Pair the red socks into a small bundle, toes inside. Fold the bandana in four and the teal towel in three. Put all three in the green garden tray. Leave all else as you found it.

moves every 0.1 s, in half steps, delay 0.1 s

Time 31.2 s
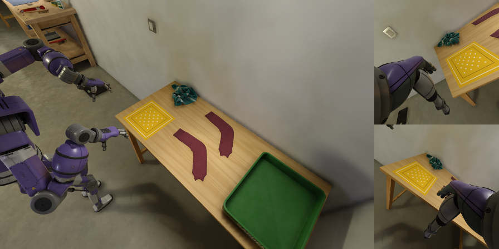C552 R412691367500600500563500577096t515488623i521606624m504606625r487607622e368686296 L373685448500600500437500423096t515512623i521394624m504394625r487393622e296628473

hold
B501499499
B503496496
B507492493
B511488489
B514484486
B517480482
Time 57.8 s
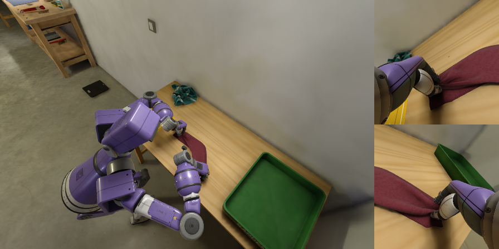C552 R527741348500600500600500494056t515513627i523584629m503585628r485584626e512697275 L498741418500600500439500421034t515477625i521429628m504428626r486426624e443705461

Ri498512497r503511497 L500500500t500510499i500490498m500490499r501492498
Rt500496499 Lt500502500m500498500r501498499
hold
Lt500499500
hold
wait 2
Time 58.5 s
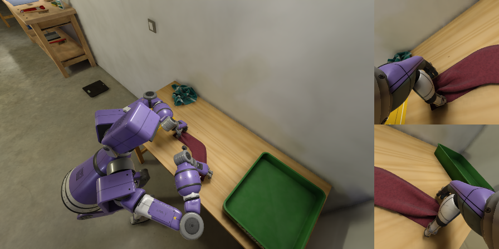C552 R527741348500600500600500494096t515491624i521602625m504602626r488602622e512697275 L498741418500600500439500421064t515493624i521413625m504413625r488413622e443705461

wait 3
L500494500
L500460504e503462504
L501424512e500428509
L499414529503502499500e478416520
L496424547504506497500e453422525
L494440569505508496500e425430533
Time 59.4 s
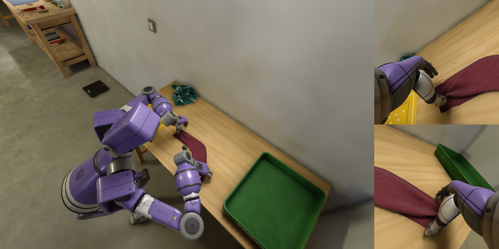C552 R527741348500600500600500494096t515491624i521602625m504602625r488602622e512697275 L498728421500600501439501421064t515493624i521413625m504413625r488413622e442693463

L493454584505510496500e412450531
L493464593505510496500e408482529
L494464603505512494500e406500526
L493468602506512492500e412508518
L492468604508512493500e418512514
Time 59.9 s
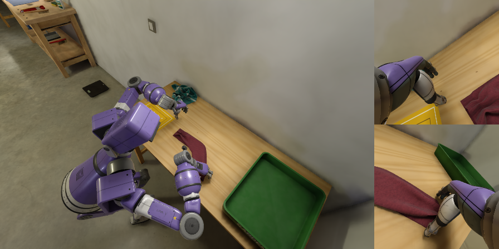C552 R527741348500600500600500494096t515491624i521602625m504602625r488602622e512698275 L497716443504600505432506427064t515493624i521413625m504413625r488413622e420683471

L493468602508512493500
L494468605507512495500
L494468605505512494500
L494470596505512494500
L494482560505506496500
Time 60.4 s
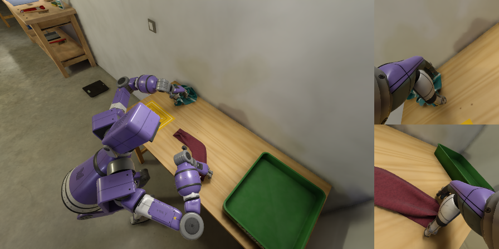C552 R527741348500600500600500494096t515491624i521602625m504602625r488602622e512698275 L495707471511599509425514436064t515493624i521413625m504413625r488413622e402686472

L497492523
hold
hold
R500508500
R500516500
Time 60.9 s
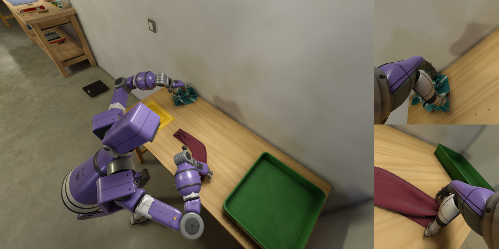C552 R527741348500600500600500494096t515491624i521602625m504602625r488602622e512698275 L494705479513599511423517438064t515493624i521413625m504413625r488413622e398687472

R500514500
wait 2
Rt500504501i500496501m500498500r500498500
R500502500t500507500i500494500m500495500r500496500
Rr500496500
Rt500504500i500496500m500495500r500496500
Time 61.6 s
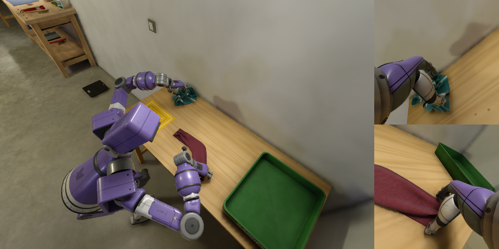C552 R527743348500600500600500494086t515497624i521597625m504600625r488599622e512699275 L494705478513599511423517438064t515493624i521413625m504413625r488413622e399687472

Rt500505500i500495500m500495500r500495500
Rt500506500i500495500m500495500
R500502500i500496500m500494500r500495500
Rt500505500i500495500m500494500r500495500
Rt500505500i500495500m500494500r500495500
Rt500505500m500494501r500495500
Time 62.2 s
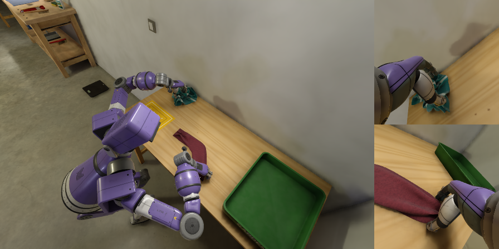C552 R527743348500600500600500494072t515504624i521590625m504594625r488591622e512699275 L494705478513599511423517438064t515493624i521413625m504413625r488413622e399687472

Rt500505500i500495500m500495501r500495500
Rt500505500i500495500m500495500r500495500
Rt500505500i500495500m500495500r500495500
Rt500504500i500495500m500495500r500495500
Rt500504500i500495500m500495500r500495500
